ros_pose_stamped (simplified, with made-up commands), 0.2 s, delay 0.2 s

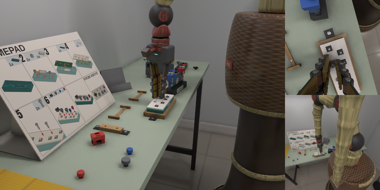R 469 35 51, -1 -1 -100, -76 65 0, 14. Base. Camera 587 939 382, -6 -94 -35, -100 6 0
pose: {position: {x: 0.4689, y: 0.0347, z: 0.0513}, orientation: {x: 0.419, y: -0.908, z: 0.001, w: 0.004}}
gripper: {position: 0.0142}
base: {forward: 0.0000, left: 0.0000, turn_left: 0.000}

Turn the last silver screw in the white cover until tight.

pose: {position: {x: 0.4716, y: 0.0386, z: 0.0586}, orientation: {x: 0.478, y: -0.878, z: 0.002, w: 0.005}}
base: {forward: -0.0001, left: -0.0002, turn_left: 0.000}
